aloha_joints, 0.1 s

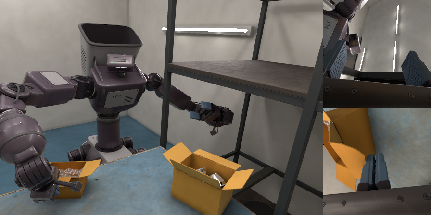R joints 109 83 -100 71 128 -94 -56, 678 -473 115, -48 27 -84, 73 -40 -55, 2. L joints 59 55 -12 94 -19 81 -122, 655 211 285, -36 -90 26, 68 -7 73, 94. Torso joints 108. Camera 1359 -552 633, -75 57 -32, 59 81 5
[1.035, 0.963, -0.210, 1.637, -0.333, 1.409, -2.130, 1.00, 1.899, 1.449, -1.742, 1.238, 2.226, -1.645, -0.983, 0.02, 0.108]

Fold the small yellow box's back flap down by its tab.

[1.034, 0.963, -0.210, 1.637, -0.333, 1.409, -2.131, 1.00, 1.948, 1.527, -1.718, 1.366, 2.190, -1.629, -0.897, 0.06, 0.109]
